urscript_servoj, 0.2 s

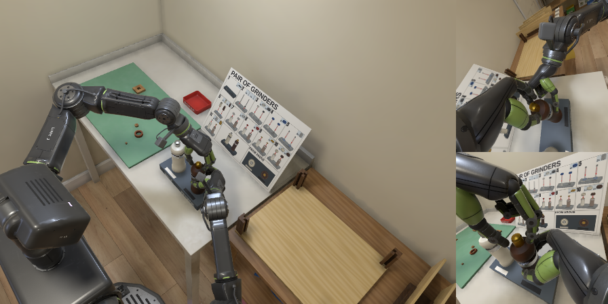R joints 53 20 -53 100 -129 54 -108, 519 93 109, -12 78 -61, 99 15 -1, 41, tips 15 18 124, 24 74 125, 6 73 124, -10 43 56, -22 42 51. L joints 112 41 -102 94 111 -55 -7, 516 99 182, -1 0 -100, -54 84 1, 31, tips 15 -24 125, 23 -70 125, 6 -70 126, -10 -41 66, -22 -40 59. Torso joints 320. Base. Camera 82 -447 1113, 46 44 -78, 75 -65 7
servoj([0.9308, 0.3487, -0.9170, 1.7395, -2.2568, 0.9431, -1.8905]) # right
rq_move(146) # right
set_thumb([0.015, 0.018, 0.124]) # right
set_index([0.024, 0.074, 0.125]) # right
set_middle([0.006, 0.073, 0.124]) # right
set_ring([-0.010, 0.043, 0.056]) # right
set_little([-0.022, 0.042, 0.051]) # right
servoj([1.9487, 0.7150, -1.7795, 1.6466, 1.9313, -0.9562, -0.1177]) # left
rq_move(172) # left
set_thumb([0.015, -0.024, 0.125]) # left
set_index([0.023, -0.070, 0.125]) # left
set_middle([0.006, -0.070, 0.126]) # left
set_ring([-0.010, -0.041, 0.066]) # left
set_little([-0.022, -0.040, 0.059]) # left
set_torso([0.320])
set_base([0.000, 0.000, 0.0000])

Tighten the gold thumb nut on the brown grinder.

servoj([0.9298, 0.3489, -0.9170, 1.7395, -2.2587, 0.9409, -1.8911]) # right
rq_move(186) # right
set_thumb([0.016, 0.050, 0.115]) # right
set_index([0.022, 0.059, 0.122]) # right
set_middle([0.006, 0.058, 0.119]) # right
set_ring([-0.011, 0.042, 0.056]) # right
set_little([-0.021, 0.041, 0.052]) # right
servoj([1.9481, 0.7147, -1.7790, 1.6457, 1.9321, -0.9571, -0.1196]) # left
rq_move(192) # left
set_thumb([0.015, -0.030, 0.125]) # left
set_index([0.023, -0.065, 0.125]) # left
set_middle([0.006, -0.065, 0.126]) # left
set_ring([-0.010, -0.041, 0.065]) # left
set_little([-0.021, -0.039, 0.060]) # left
set_base([0.000, 0.000, 0.0001])
